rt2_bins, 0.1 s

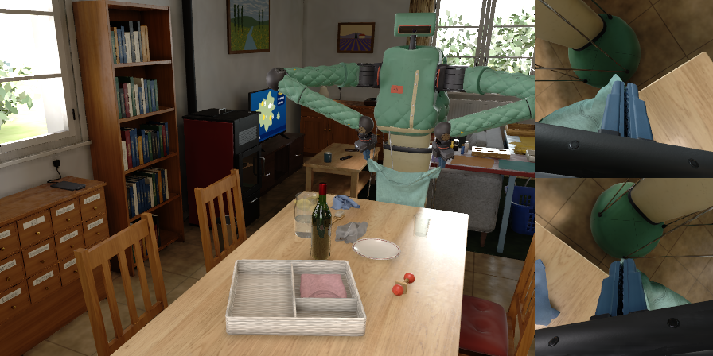R 378 -126 230, -47 0 -88, -74 55 39, 2. L 377 239 229, -47 0 -88, 66 67 -35, 2. Base. Camera 2613 394 811, -86 -42 -30, -44 90 0

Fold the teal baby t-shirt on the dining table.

0 136 128 124 128 128 128 255 136 128 123 128 128 128 255 128 128 128
